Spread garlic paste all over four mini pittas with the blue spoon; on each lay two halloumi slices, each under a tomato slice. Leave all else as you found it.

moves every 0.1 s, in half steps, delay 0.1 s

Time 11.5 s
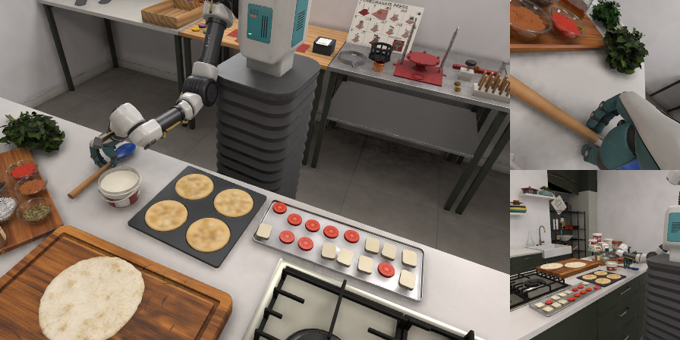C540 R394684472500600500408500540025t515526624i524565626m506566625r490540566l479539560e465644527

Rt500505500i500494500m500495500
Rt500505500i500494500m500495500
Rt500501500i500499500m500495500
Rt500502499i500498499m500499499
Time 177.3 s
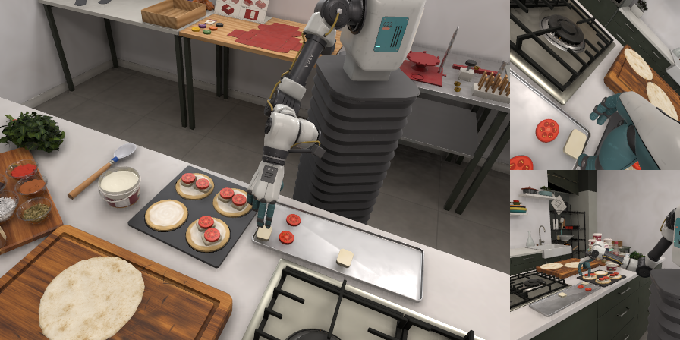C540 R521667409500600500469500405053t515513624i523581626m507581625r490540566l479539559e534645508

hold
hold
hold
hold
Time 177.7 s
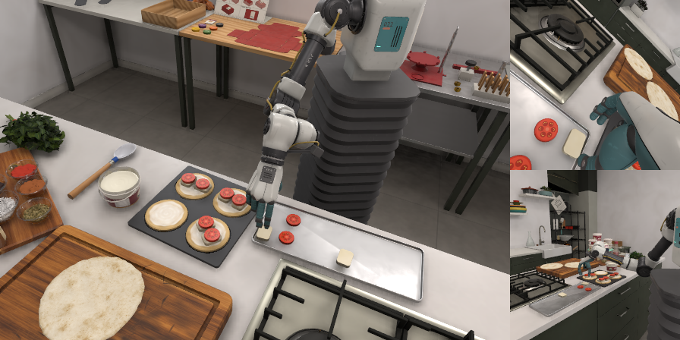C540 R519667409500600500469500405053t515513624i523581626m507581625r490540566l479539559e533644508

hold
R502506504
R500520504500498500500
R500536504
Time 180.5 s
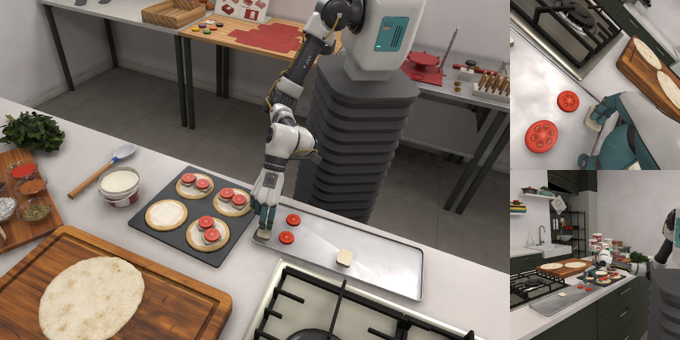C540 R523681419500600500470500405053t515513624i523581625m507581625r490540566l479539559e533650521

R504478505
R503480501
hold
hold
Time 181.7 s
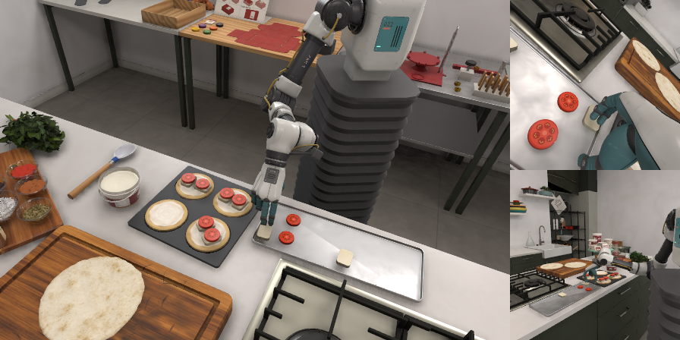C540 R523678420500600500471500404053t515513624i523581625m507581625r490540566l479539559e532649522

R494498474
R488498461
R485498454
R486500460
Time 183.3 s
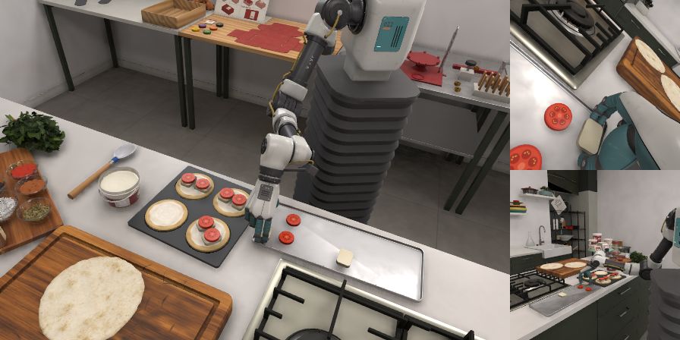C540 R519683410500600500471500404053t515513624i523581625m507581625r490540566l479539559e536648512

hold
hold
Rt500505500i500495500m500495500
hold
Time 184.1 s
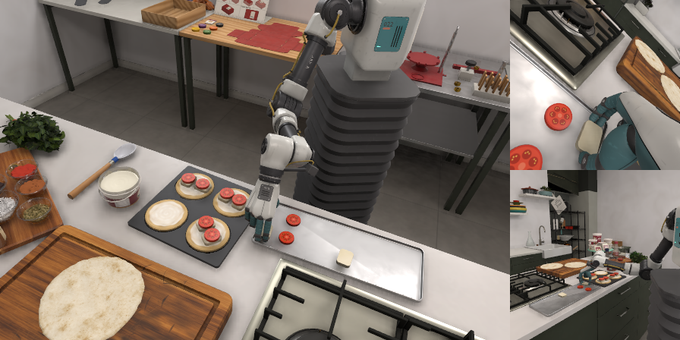C540 R519683410500600500471500404046t515516624i524577625m507577625r490540566l479539559e536648512

R503494501t500507499i500499500m500500499r500500497
R503476501m500497499l500500497
R499456503t500503500i500497499r500500497
R489444505500502500500t500503500l500501498
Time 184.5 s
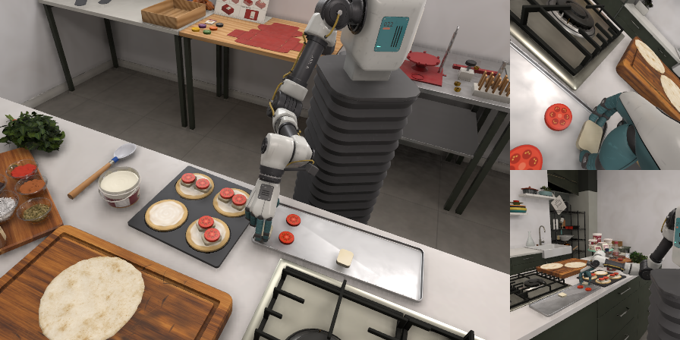C540 R520682410500600500471500404044t515518624i524576625m507577625r490540563l479539557e536647512

R473446507500504500500r500501498
R445460514500506500500t500504500i500499500
R418480521500508500500
R396492526500510500500
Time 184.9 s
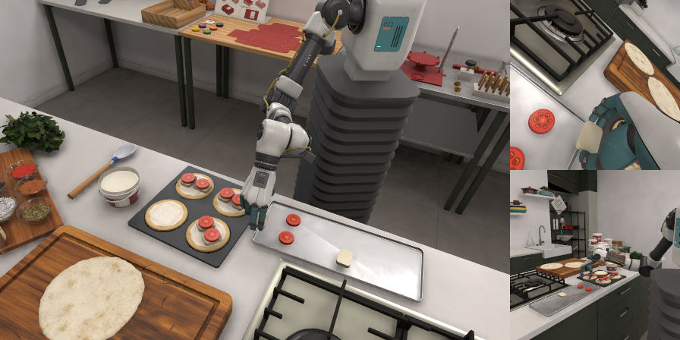C540 R514672411500600500469500405043t515517624i524575625m507575625r490541561l478540555e529644512

R388496527500512500500
R386496527500512500500
R388496527500512500500
R390496526498512501500
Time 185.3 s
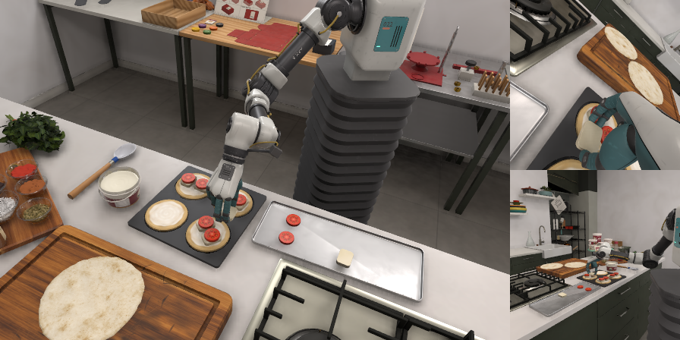C540 R491672416500600500461500408042t515518624i524576625m507575625r490541561l478540555e514634517

R390496526498512501500
R388496527501512502500
R388494527501512502500
R394498526500512500500
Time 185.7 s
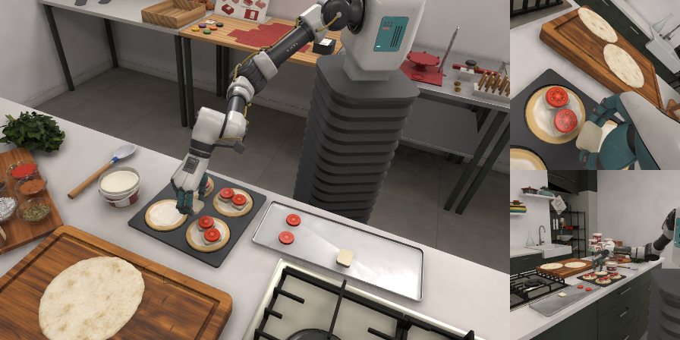C540 R468672421500600500454500411042t515518624i524576625m507575625r490541561l478540555e505625519

R401502523500510500500
R427516517499508503500
R457530511
R485540506501502502500
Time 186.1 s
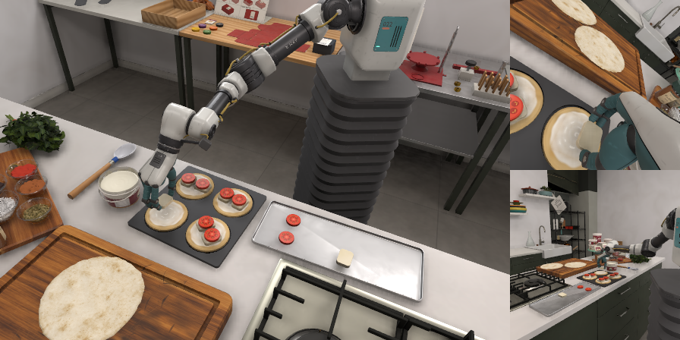C540 R449673424501600500448500414042t515518624i524575625m507575625r490541561l478540555e504620514

R499534503
R505522502
hold
Rt501504500i500498500m500497500
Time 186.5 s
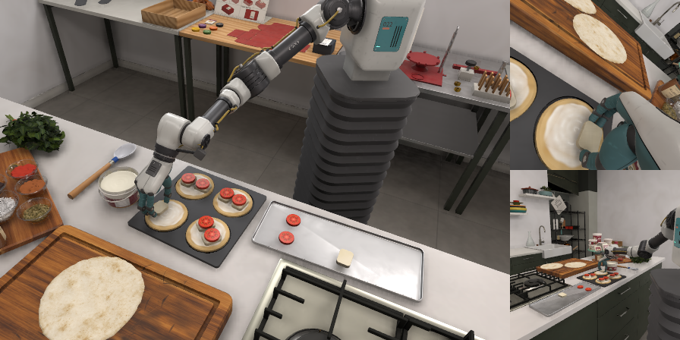C540 R445681425500600500447500415042t515518624i524575625m507575625r490541561l478540555e507622509

hold
hold
hold
hold
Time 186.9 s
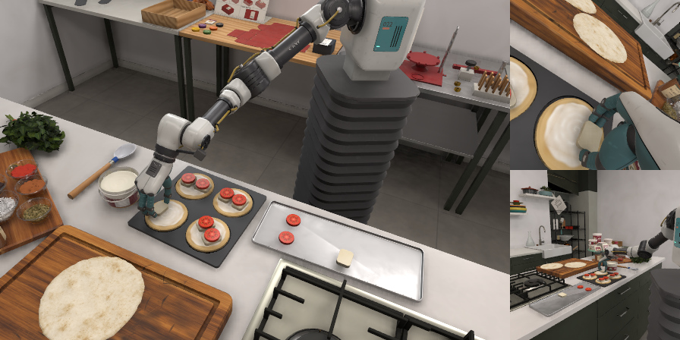C540 R445681425500600500447500415041t516519625i524575625m507575625r490541561l478540555e507622509

R506494504
hold
hold
hold
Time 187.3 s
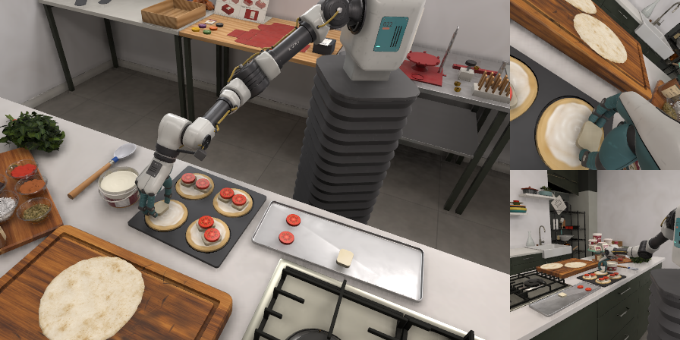C540 R445681425500600500447500415041t516519625i524575625m507575625r490541561l478540555e507622510

Rt500502500i500499500m500499500
R503494503t499500500i500501500m500501500
R503492503t500498500i500502500m500502500
R503490503t500496500i500505500m500504500
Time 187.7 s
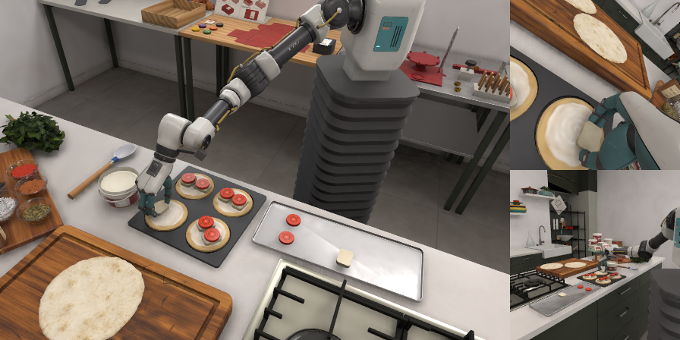C540 R445681425500600500447500415041t516519625i524575625m507575625r490541561l478540555e507622510

R505476502t500493500i500506500m500505500r500500501l500500501
R510460503t500495500i500504500r500500502l500499502
R525452498r500499503l501499503
R546458492r500499503
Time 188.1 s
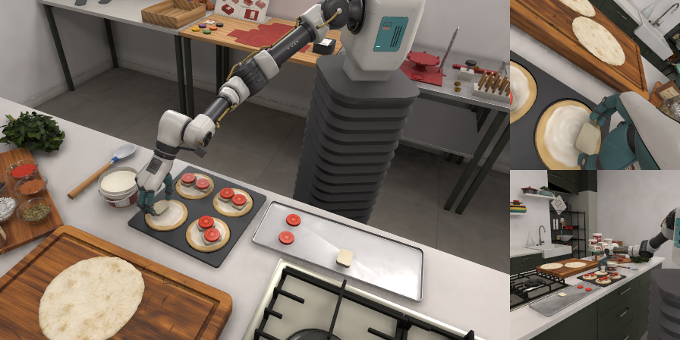C540 R446677425500600500447500415053t515513625i524581625m507580625r490541562l478540556e505621512

R575472482500498500500r500500502
R595486474r500500502l500500501
R611496470500498500500t500501500l500500501
R614498468499496498500
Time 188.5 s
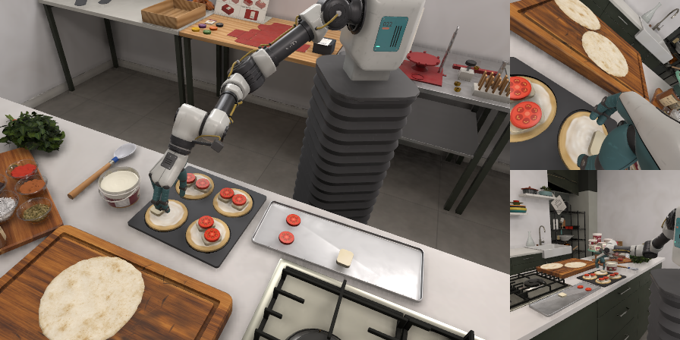C540 R459672422499600500448500415054t515512625i524581625m507581625r490540565l479539559e505623517

R614498468
R613498469
R613498469500498500500
R613496469500496500500
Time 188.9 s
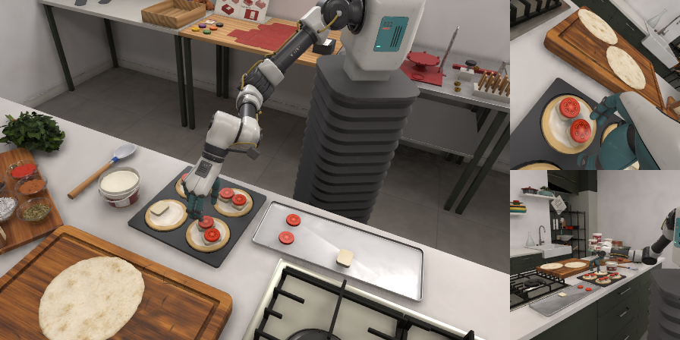C540 R482672415500600500449500414053t515513625i524581625m507581625r490540566l479539559e513633515

R614496468
R613496469500496500500
R614498468
R611498470
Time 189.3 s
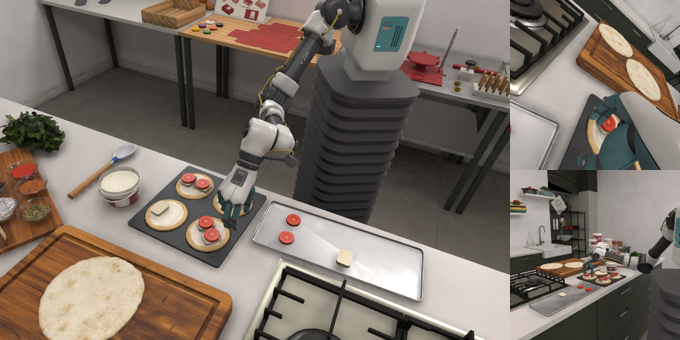C540 R505672409500600499451500413053t515513625i524581625m507581625r490540566l479539559e529642508

R611498470500498500500
R613496469500496500500
R613496469
R613496469500496500500
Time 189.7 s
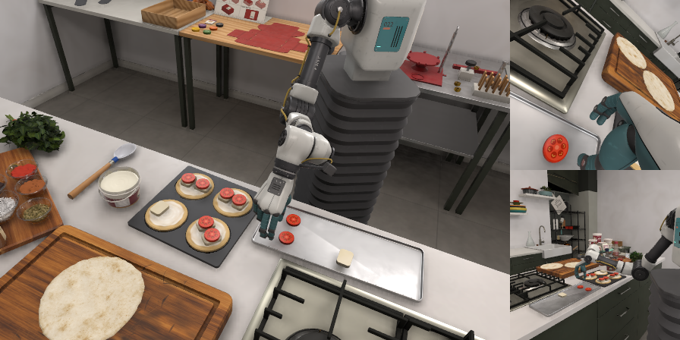C540 R527672402500600500452500412053t515513625i524581625m507581625r490540566l479539559e548646501

R612498471
R612496471500496500500
R613496469
R609498470500498500500
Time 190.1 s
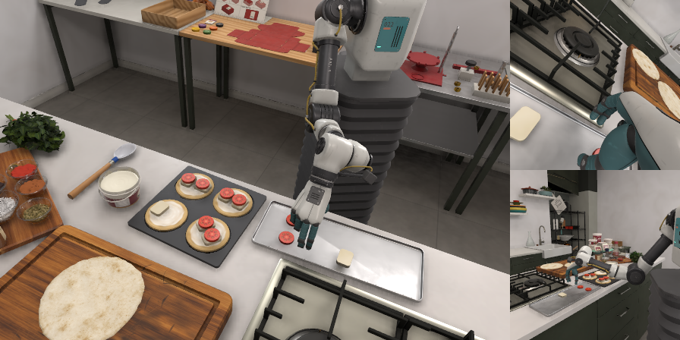C540 R550672396500600500454500411053t515513625i524581625m507581625r490540566l479539559e567646495

R594508476500498500500
R573518483
R542530491
R520534496
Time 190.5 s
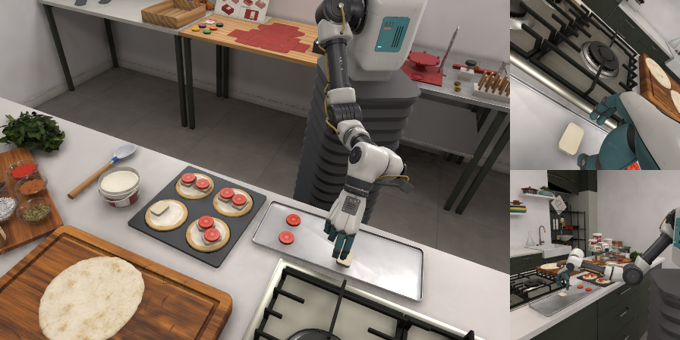C540 R567673391500600500456500410053t515513625i524581625m507581625r490540566l479539559e581642491

R506524500
hold
hold
R502496504
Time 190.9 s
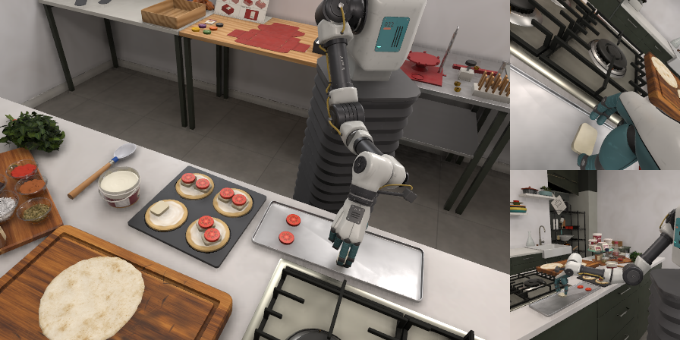C540 R571679389500600500456500410053t515513625i524581625m507581625r490540566l479539559e583642491

hold
R502506504
R501520502500498500500
R501524502
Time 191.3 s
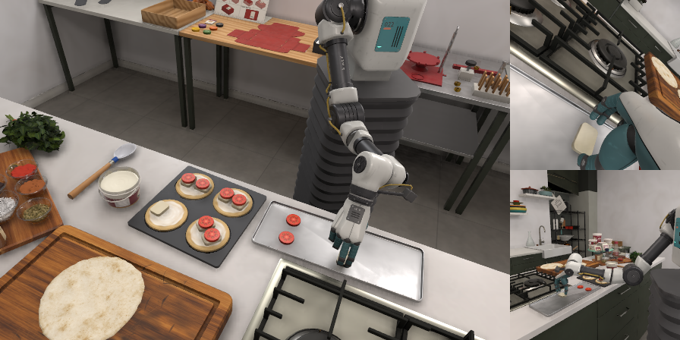C540 R571679390500600500456500410053t515513625i524581625m507581625r490540566l479539559e583642491

R501512502
hold
hold
hold
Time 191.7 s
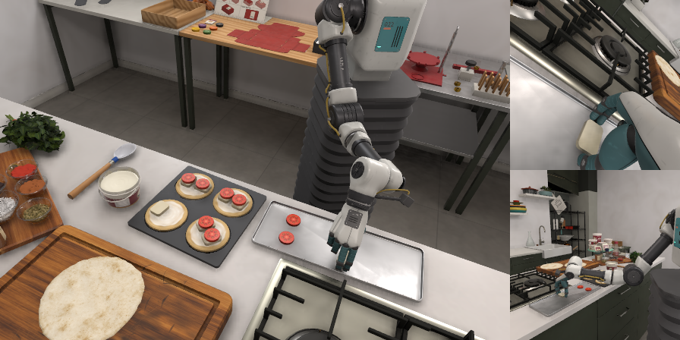C540 R571683390500600500457500410053t515513625i524581625m507581625r490540566l479539559e582642492

R503496501
Rt500505500i500495500m500495500
hold
Rt499505500i500495500m500495500
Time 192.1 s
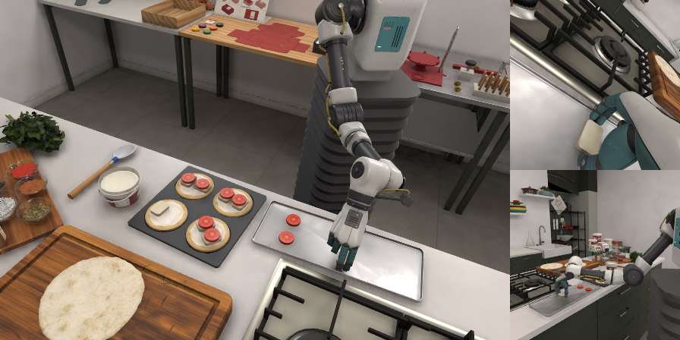C540 R571683390500600500457500410051t516514625i524580625m507580625r490540566l479539559e582642492

Rt499500500i500495500
Rt500504499i500499500
Rt501505499r500501498l500500498
R501494502t501507499i500499500m499498499r500500497
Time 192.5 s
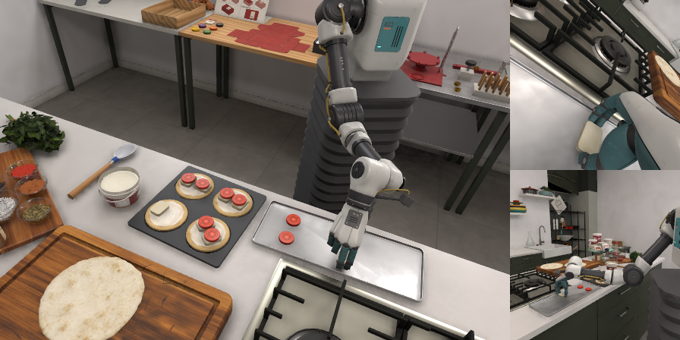C540 R571683390500600500457500410045t515515625i524575625m507576626r490540566l479539559e582642492

R501476502m499497499l500500497
R499458503t500504500i499497500r500500497
R492444506l500501498
R478446509
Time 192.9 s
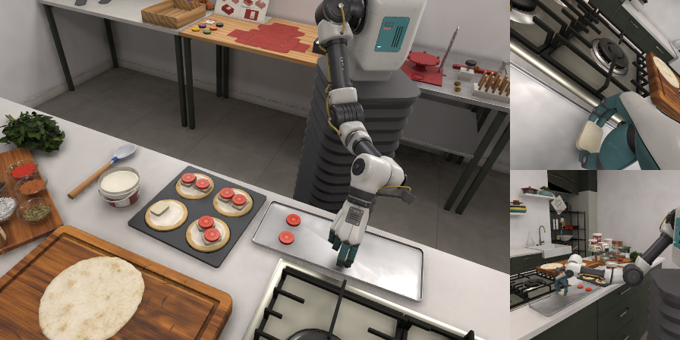C540 R571679390500600500456500410043t515518624i524576626m506576625r490540563l479539556e582642491

R448458515500502500500
R423480523
R402492530500502500500
R396496530500504500500t500505499i500497499r500501499
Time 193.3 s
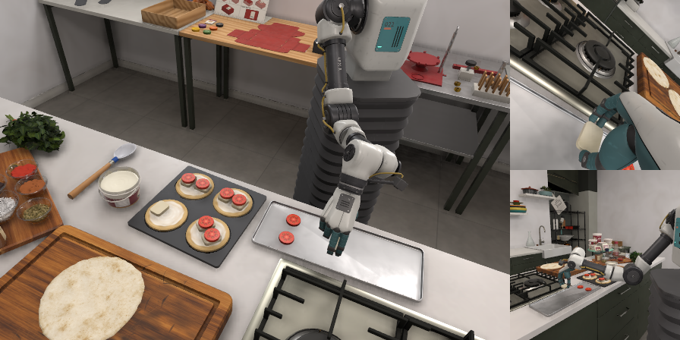C540 R561672392500600500456500410042t515518625i523575626m506575625r490541561l478540555e576643492

R391496530
R392496532501504502500
R391494530
R394496531500504500500
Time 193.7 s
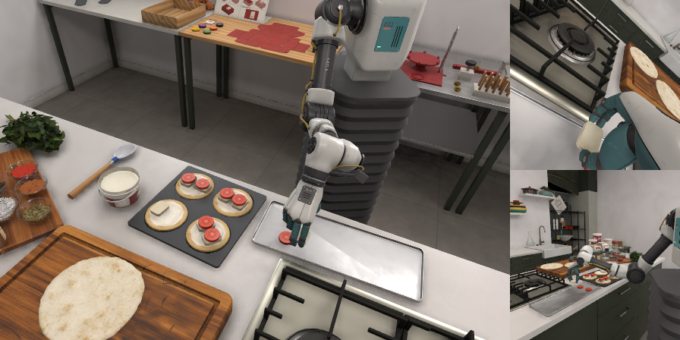C540 R539672398500600500454500411041t515519624i523575625m506575625r490541560l478540555e559646496

R392496532
R392496532i500498500m501497500
R392496532500502500500
R391496530500504500500
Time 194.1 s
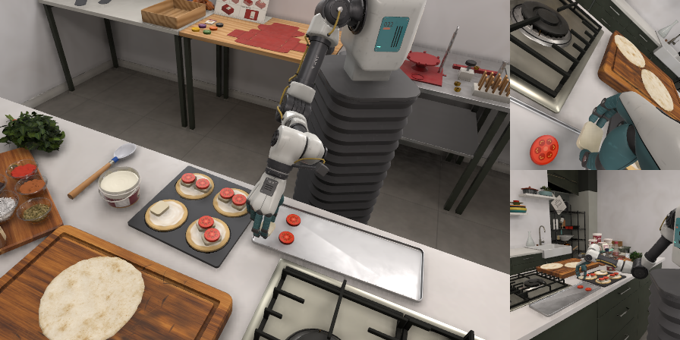C540 R517672403500600500452500412041t515519624i523575625m506575625r490541560l478540555e540644502

R392496532
R394494531498504501500
R392494532499504503500
R392496532501504502500
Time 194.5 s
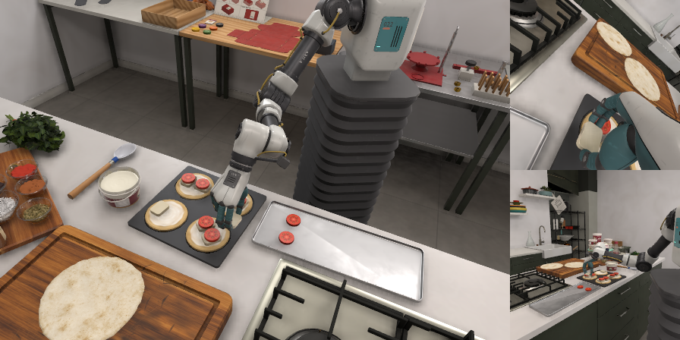C540 R494672409500600500450500413040t515519624i523574625m507574626r490541560l478540555e523638508

R391496530500504500500
R393496529
R397498529498504501500
R409502527
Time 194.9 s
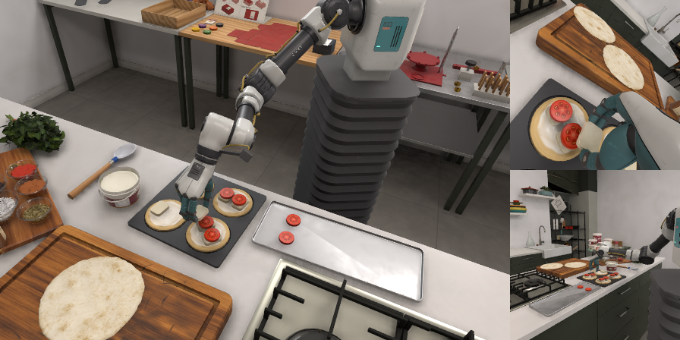C540 R472672415500600500448500414040t515519624i523574625m507574626r490541560l478540555e512629512

R435516520
R460530514
R483538507
R497534503
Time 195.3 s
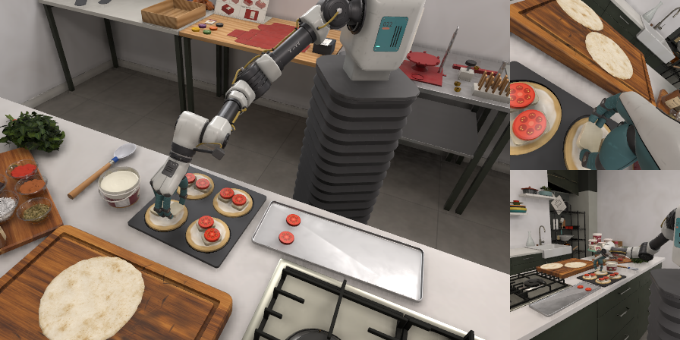C540 R457676419500600500447500415040t515519624i523574625m507574626r490541560l478540555e509625511

R503518501
hold
hold
R503496503
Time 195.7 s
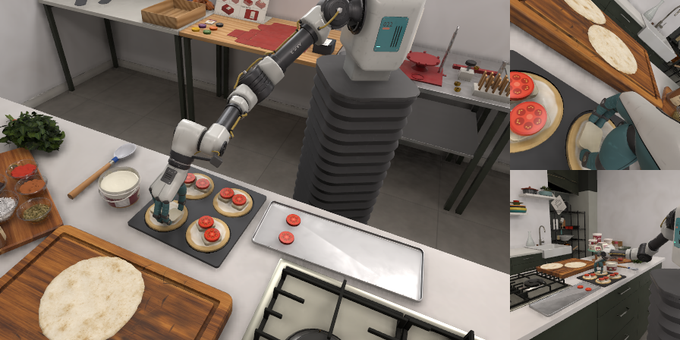C540 R456681419500600500447500415040t515519624i523574625m507574626r490541560l478540555e511626509

hold
Rt500502500i500499500m500499500
Rt500499500i500499500m500499500
R503494503t500498500i500502500m500502500
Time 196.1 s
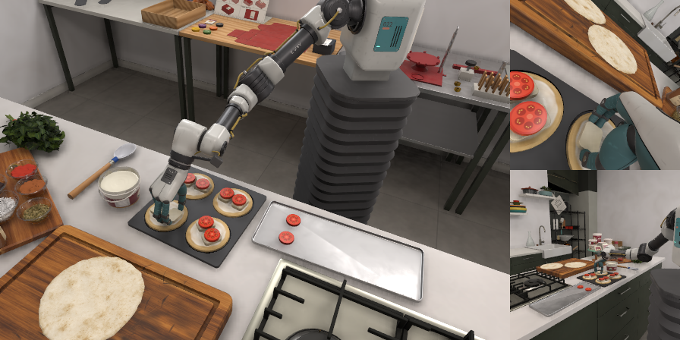C540 R456681419500600500447500415040t515519624i523574625m507574626r490541560l478540555e511626509

R503492503t500496500i500505500m500505500
R503482503t500495500i500506500m500507500r500500501l500500501
R503468503500502500500r500500502l500499502
R513456499500506500500r499500503l501499503
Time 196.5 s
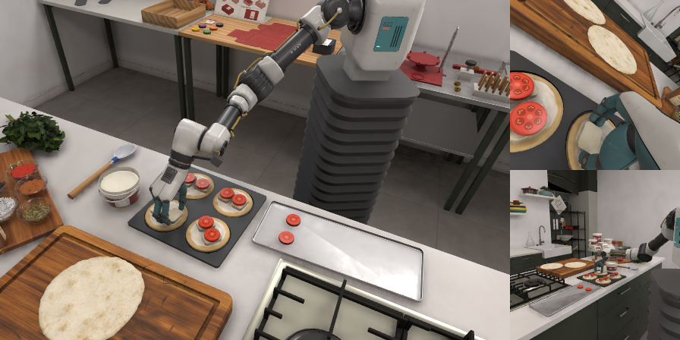C540 R456680419500600500447500415048t515515624i524579625m507579626r490541561l478540555e510626509

R527454498500514500500
R545464494500522500500r500500502
R562480492500530500500r500500502l500500502
R575492488500536500500
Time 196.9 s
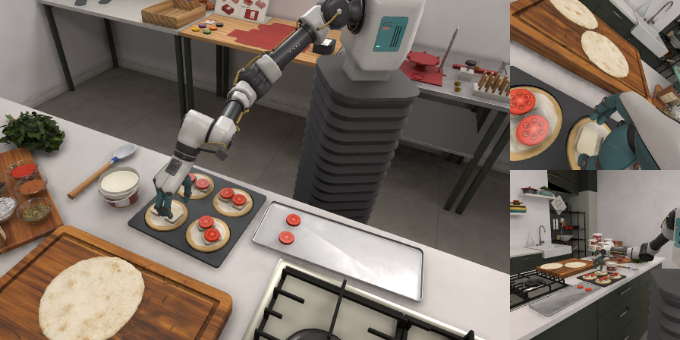C540 R461672418500600500440499420053t515513624i524580625m507581626r490541564l479539558e509626512

R579498487502538499500r500499501l500500501
R576498486502540499500r500499501
R576496486500540500500
R576496486500538500500
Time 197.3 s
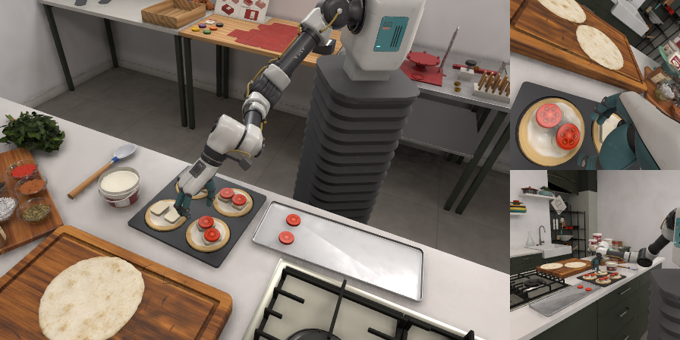C540 R476672415500600500421500439053t515513624i524580625m507581626r490541565l479539560e519634508

R577496488500538500500
R575498488500538500500
R575498488500538500500
R575496488502538499500
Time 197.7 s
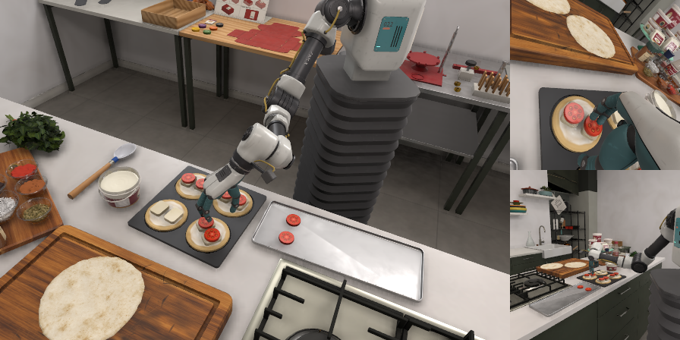C540 R491672413500600499407500462053t515513624i524580625m507581626r490540566l479539560e533639500

R575496488502538499500
R577498488501538502500
R577498488501538502500
R575496488500538500500
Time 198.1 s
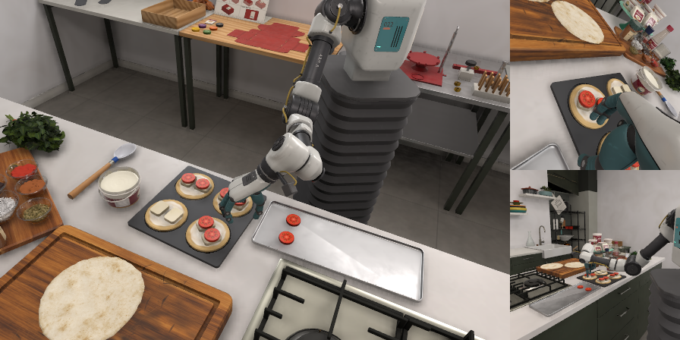C540 R506672410500600500401500489053t515513624i524580625m507581626r490540566l479539560e548639491

R575496488500538500500
R573496489500538500500
R575496488500538500500
R570502491500536500500
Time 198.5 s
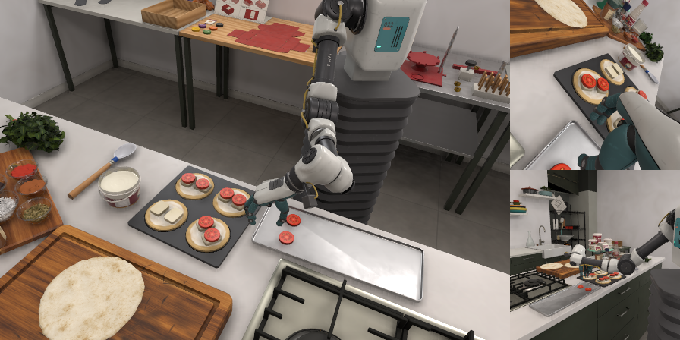C540 R519672407499600500401499512053t515513624i524580625m507581626r490540566l479539560e561634482

R562512492500532500500
R543524495500522500500
R525534498499512498500
R512530502
